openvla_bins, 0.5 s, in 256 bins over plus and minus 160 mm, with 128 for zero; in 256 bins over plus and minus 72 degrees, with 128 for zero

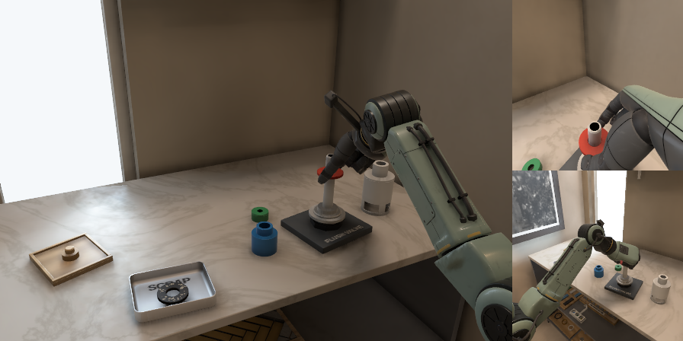R 162 0 984, -48 63 62, 55 -34 77, 32, tips 19 20 148, 20 89 150, 8 54 75, -13 52 68. Base. Camera 550, 1 -91 -41

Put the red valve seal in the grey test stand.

128 178 151 128 129 129 38 129 129 128 128 128 128 128 128 128 128 128 128 128 128 128
